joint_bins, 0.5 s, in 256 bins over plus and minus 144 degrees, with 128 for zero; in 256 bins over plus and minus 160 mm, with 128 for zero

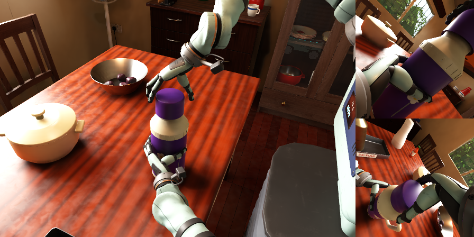R joints 114 59 -121 123 62 -42 94, 448 -117 284, -1 -2 -100, 89 46 -1, 81, tips 13 -15 101, 18 93 102, 3 93 104. L joints 19 3 -35 66 145 -28 -30, 446 -106 128, -5 -100 3, -100 5 0, 81, tips 13 11 102, 18 -98 99, 3 -99 101. Torso joints 329. Base. Camera 227 407 674, 28 -73 -63, -92 -38 4

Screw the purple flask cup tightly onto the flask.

141 118 106 119 110 171 108 255 128 128 128 128 128 128 128 128 128 128 128 128 128 128 128 128 255 128 128 128 128 128 128 128 128 128 128 128 128 128
